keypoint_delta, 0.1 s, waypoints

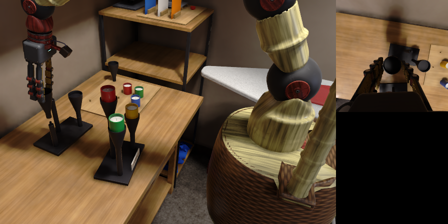R -375 475 767, -17 99 3, 21 0 98, 51. Base. Camera 728, 3 57 82, 100 -5 0

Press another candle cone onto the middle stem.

R501500502502500511497500489 B501500500
